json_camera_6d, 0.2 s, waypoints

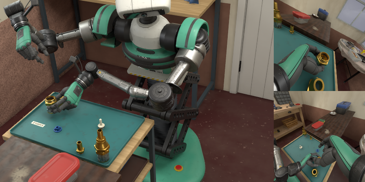R -362 -132 1542, 61 69 40, -13 58 -80, 26, tips 15 18 124, 15 75 125, 6 43 74, -10 41 66, -21 39 60. L -348 58 1645, -83 49 25, -9 -57 82, 33, tips 14 -24 124, 23 -71 125, 7 -72 125, -10 -43 56, -22 -42 51. Base. Camera 1019, -6 -82 -57
{"right": {"position": [-0.362, -0.132, 1.542], "rotation": [0.785, -0.435, -0.441, -0.131, 0.579, -0.804], "gripper": 0.026, "thumb": [0.015, 0.018, 0.124], "index": [0.015, 0.075, 0.125], "middle": [0.006, 0.043, 0.074], "ring": [-0.010, 0.041, 0.066], "little": [-0.021, 0.039, 0.060]}, "left": {"position": [-0.348, 0.058, 1.645], "rotation": [-0.544, -0.662, -0.515, -0.086, -0.567, 0.819], "gripper": 0.033, "thumb": [0.014, -0.024, 0.124], "index": [0.023, -0.071, 0.125], "middle": [0.007, -0.072, 0.125], "ring": [-0.010, -0.043, 0.056], "little": [-0.022, -0.042, 0.051]}, "base": [0.000, 0.000, 0.000]}

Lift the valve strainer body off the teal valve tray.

{"right": {"position": [-0.362, -0.132, 1.542], "rotation": [0.785, -0.434, -0.441, -0.131, 0.580, -0.804], "gripper": 0.026, "thumb": [0.015, 0.018, 0.124], "index": [0.016, 0.075, 0.125], "middle": [0.006, 0.044, 0.075], "ring": [-0.010, 0.041, 0.066], "little": [-0.021, 0.038, 0.060]}, "left": {"position": [-0.303, 0.068, 1.644], "rotation": [-0.544, -0.662, -0.515, -0.086, -0.567, 0.819], "gripper": 0.018, "thumb": [0.017, -0.045, 0.118], "index": [0.022, -0.063, 0.123], "middle": [0.006, -0.062, 0.122], "ring": [-0.011, -0.044, 0.055], "little": [-0.022, -0.042, 0.051]}, "base": [0.000, 0.000, 0.000]}
